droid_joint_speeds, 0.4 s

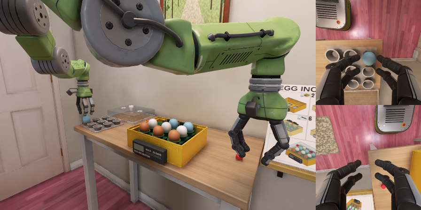R joints 24 -32 67 63 139 120 25, 395 -337 126, 0 0 -100, 0 100 0, 31, tips 18 -24 147, 18 23 147, -18 24 147, -18 -24 147. L joints 51 -8 46 56 143 114 5, 343 517 82, 0 0 -100, -5 100 0, 38, tips 18 27 146, 18 -27 147, -18 -28 146, -18 28 146. Torso joints 848. Base. Camera -21 -409 320, 71 67 -21, 69 -73 0

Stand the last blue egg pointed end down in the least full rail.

[0.00, 0.00, 0.00, 0.00, 0.00, 0.00, 0.00, 0.75, 0.000, 0.000, 0.000, 0.000, 0.000, 0.000, 0.000, 0.000, 0.000, 0.000, 0.000, 0.000, 0.00, 0.08, -0.14, -0.06, 0.09, -0.17, 0.08, 0.70, 0.000, 0.000, 0.000, 0.000, 0.000, 0.000, 0.000, 0.000, 0.000, 0.000, 0.000, 0.000, 0.000, 0.000, 0.000, 0.000]
